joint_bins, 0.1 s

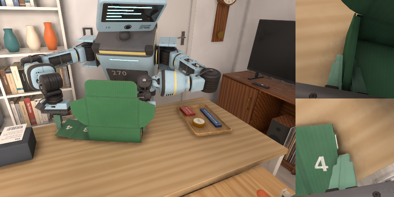R joints 117 39 -86 94 83 -89 44, 568 -206 21, 5 0 -100, 18 -98 1, 0. L joints 112 43 -88 125 41 -87 88, 539 167 29, 61 5 -79, 9 -100 1, 9. Torso joints 301. Base. Camera 1199 281 494, -89 -12 -43, -14 99 2

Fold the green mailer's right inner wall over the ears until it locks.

124 139 131 148 112 143 144 1 128 128 128 128 128 128 128 0 128 128 128 128
